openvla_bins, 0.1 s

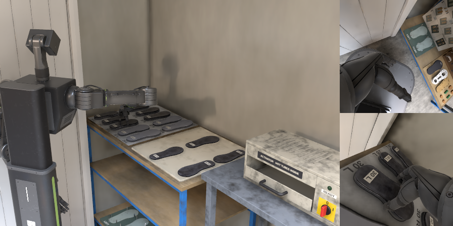R -275 47 2452, -2 93 38, -61 -31 73, 49, tips 13 -3 104, 13 81 105, 5 36 62, -8 34 55, -18 33 50. L -584 533 2329, 82 56 -11, 21 -48 -85, 81, tips 13 10 103, 18 -89 104, 3 -90 105, -10 -90 102, -24 -88 86. Base. Camera 1804, 0 -93 -36

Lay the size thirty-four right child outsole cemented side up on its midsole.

130 126 125 128 133 130 170 128 124 128 128 132 128 128 128 128 128 128 128 128 128 128 128 128 128 128 128 128 255 128 128 128 128 128 128 128 128 128 128 128 128 128 128 128 128 128 128
